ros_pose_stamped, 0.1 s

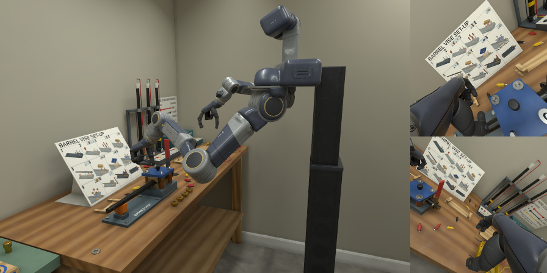R 443 -185 275, 0 0 -100, 100 0 0, 69, tips 15 5 125, 24 89 126, 6 89 126, -10 40 66, -21 39 59. L 612 179 147, 1 0 -100, -100 -1 -1, 22, tips 17 -21 107, 17 -73 108, 7 -43 74, -10 -40 66, -22 -39 60. Base. Camera -58 1120 501, 37 -91 -20, -93 -37 -2
right_pose: {position: {x: 0.4427, y: -0.1851, z: 0.2749}, orientation: {x: 0.708, y: 0.706, z: -0.001, w: 0.002}}
right_gripper: {position: 0.0689}
right_thumb: {thumb_x: 0.0149, thumb_y: 0.0050, thumb_z: 0.1246}
right_index: {index_x: 0.0240, index_y: 0.0889, index_z: 0.1258}
right_middle: {middle_x: 0.0062, middle_y: 0.0890, middle_z: 0.1258}
right_ring: {ring_x: -0.0098, ring_y: 0.0400, ring_z: 0.0659}
right_little: {little_x: -0.0211, little_y: 0.0393, little_z: 0.0594}
left_pose: {position: {x: 0.6116, y: 0.1789, z: 0.1473}, orientation: {x: -0.710, y: 0.705, z: -0.002, w: 0.001}}
left_gripper: {position: 0.0218}
left_thumb: {thumb_x: 0.0169, thumb_y: -0.0213, thumb_z: 0.1067}
left_index: {index_x: 0.0167, index_y: -0.0727, index_z: 0.1080}
left_middle: {middle_x: 0.0065, middle_y: -0.0435, middle_z: 0.0739}
left_ring: {ring_x: -0.0102, ring_y: -0.0399, ring_z: 0.0660}
left_little: {little_x: -0.0216, little_y: -0.0387, little_z: 0.0598}
base: {forward: 0.0000, left: 0.0000, turn_left: 0.000}

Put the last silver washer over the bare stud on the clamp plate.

right_pose: {position: {x: 0.4424, y: -0.1844, z: 0.2751}, orientation: {x: 0.708, y: 0.706, z: -0.001, w: 0.003}}
right_thumb: {thumb_x: 0.0149, thumb_y: 0.0053, thumb_z: 0.1246}
right_index: {index_x: 0.0241, index_y: 0.0887, index_z: 0.1258}
right_middle: {middle_x: 0.0062, middle_y: 0.0891, middle_z: 0.1258}
right_ring: {ring_x: -0.0098, ring_y: 0.0399, ring_z: 0.0658}
right_little: {little_x: -0.0208, little_y: 0.0393, little_z: 0.0594}
left_pose: {position: {x: 0.5951, y: 0.2397, z: 0.1454}, orientation: {x: -0.721, y: 0.693, z: -0.002, w: 0.001}}
left_gripper: {position: 0.0220}
left_thumb: {thumb_x: 0.0173, thumb_y: -0.0219, thumb_z: 0.1071}
left_middle: {middle_x: 0.0066, middle_y: -0.0436, middle_z: 0.0736}
left_ring: {ring_x: -0.0103, ring_y: -0.0398, ring_z: 0.0659}
left_little: {little_x: -0.0212, little_y: -0.0391, little_z: 0.0595}
base: {forward: 0.0000, left: -0.0001, turn_left: 0.000}
